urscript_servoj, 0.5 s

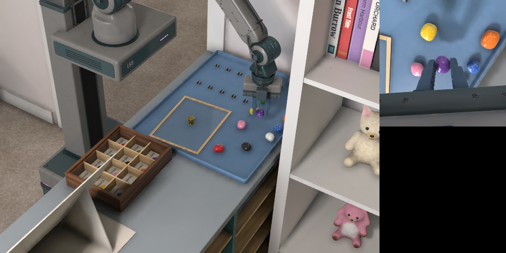R joints 1 49 -5 84 6 47 57, 655 -42 53, 1 0 -100, 90 43 1, 24. Torso joints 494. Base. Camera 1302 -1418 1291, -42 63 -65, 84 55 0
servoj([0.0135, 0.8550, -0.0917, 1.4589, 0.0972, 0.8247, 0.9904])
rq_move(200)
set_torso([0.494])
set_base([0.000, 0.000, 0.0000])

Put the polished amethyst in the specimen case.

servoj([0.1563, 0.7188, -0.1316, 1.6077, 0.1287, 0.8181, 0.9255])
rq_move(208)
